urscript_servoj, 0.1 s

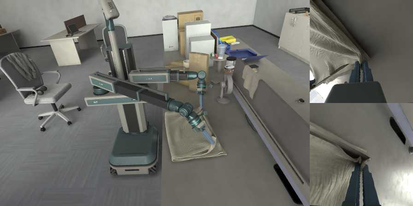R joints -53 225 221 3 -47 113, 653 640 64, 38 57 -73, 75 27 60, 5. L joints 83 48 49 34 -90 156, 248 648 41, 56 -7 -83, -70 50 -51, 5. Torso joints 500. Camera 1442 432 848, -84 -10 -53, -5 99 -10
servoj([-0.9210, 0.225, 0.221, 0.0578, -0.8181, 1.9790]) # right
rq_move(240) # right
servoj([1.4401, 0.048, 0.049, 0.5973, -1.5694, 2.7195]) # left
rq_move(241) # left
set_torso([0.500])

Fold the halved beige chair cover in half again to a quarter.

servoj([-0.9277, 0.227, 0.223, 0.0514, -0.8477, 1.9902]) # right
rq_move(255) # right
servoj([1.4324, 0.049, 0.049, 0.5817, -1.5630, 2.7241]) # left
rq_move(255) # left
